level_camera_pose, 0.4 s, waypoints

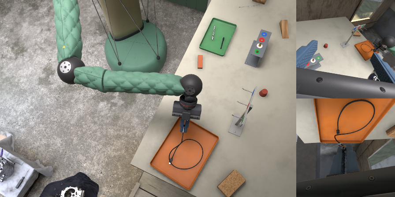R 56 1080 284, -13 79 -60, 98 2 -18, 5. L 343 793 815, 16 38 -91, -94 -23 -26, 110. Camera 1230, -8 93 37, 100 9 0
R514770321487579440598502482005 L586698454516538409406477474110

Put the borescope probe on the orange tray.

R514784319483579441582479447006 L586698454516538409406478474110
